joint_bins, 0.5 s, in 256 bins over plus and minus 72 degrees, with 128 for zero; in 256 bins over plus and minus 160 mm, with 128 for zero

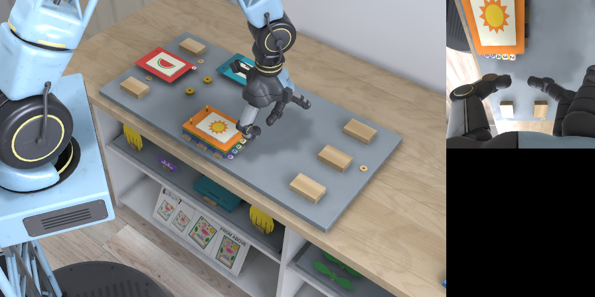R joints -23 30 -13 127 16 24 -32, 555 104 79, -1 0 -100, 88 48 0, 29, tips 0 -29 157, 30 125 157, 0 23 160, -30 124 157. Torso joints 511. Camera 183 -741 973, 21 66 -72, 95 -31 0

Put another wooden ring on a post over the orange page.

141 138 125 107 130 138 119 34 128 131 127 128 127 129 128 126 127 128 127 129 128
